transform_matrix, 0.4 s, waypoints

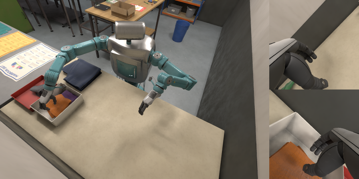R 744 -309 877, 4 -1 -100, 99 -13 4, 37, tips 15 21 124, 21 73 125, 4 73 125. L 560 303 1001, 25 -7 -97, -93 25 -26, 60, tips 15 -10 125, 21 -84 125, 4 -84 125. Base. Camera 955 352 1684, -59 -19 -79, -39 92 7
right matrix: 0.130 0.991 0.041 0.744 0.991 -0.130 -0.010 -0.309 -0.004 0.042 -0.999 0.877; gripper: 0.037; thumb: 0.015 0.021 0.124; index: 0.021 0.073 0.125; middle: 0.004 0.073 0.125
left matrix: -0.255 -0.934 0.251 0.560 -0.967 0.246 -0.067 0.303 0.001 -0.260 -0.966 1.001; gripper: 0.060; thumb: 0.015 -0.010 0.125; index: 0.021 -0.084 0.125; middle: 0.004 -0.084 0.125
base: 0.000 0.000 0.000

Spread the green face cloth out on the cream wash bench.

right matrix: 0.132 0.988 0.085 0.735 0.991 -0.132 -0.008 -0.308 0.004 0.085 -0.996 0.926; gripper: 0.049; thumb: 0.015 0.015 0.124; index: 0.021 0.077 0.125; middle: 0.004 0.078 0.125
left thumb: 0.015 -0.009 0.125; index: 0.021 -0.085 0.125; middle: 0.004 -0.083 0.125
